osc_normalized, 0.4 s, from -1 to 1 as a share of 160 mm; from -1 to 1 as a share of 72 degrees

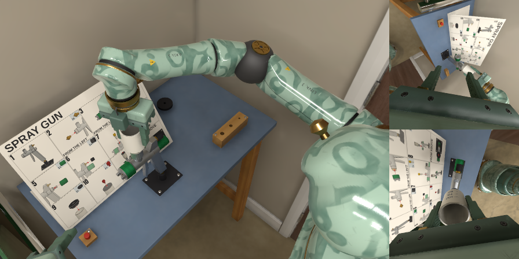R 576 -84 275, 0 0 -100, -98 -19 0, 53. L 475 195 326, 39 -66 -64, 59 -35 73, 60. Base. Camera 201 260 905, 32 -54 -78, -86 -51 0

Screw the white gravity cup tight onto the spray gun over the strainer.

[-0.001, 0.001, -0.001, -0.001, -0.012, -0.625, 0.14, 0.000, 0.000, 0.000, 0.000, 0.000, 0.000, -0.09, 0.000, 0.000, 0.000]
